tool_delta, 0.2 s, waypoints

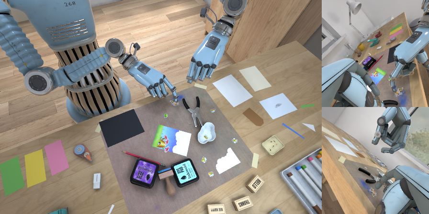R 30 629 440, 19 97 -13, 81 -23 -54, 73, tips 16 23 126, 16 155 127, 7 69 81, -9 63 72, -21 61 63. L 143 523 447, 2 100 3, 55 -4 83, 0, tips 16 -72 126, 17 -106 127, 7 -69 81, -9 -63 72, -21 -61 62. Camera 641, 3 86 51, 100 -4 0

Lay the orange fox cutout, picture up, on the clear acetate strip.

R499498512500500501499t500500500i500500500m500500500r500500501l501500500 L500499500500499501500t500500500i500500500m500499499r500499499l500500499
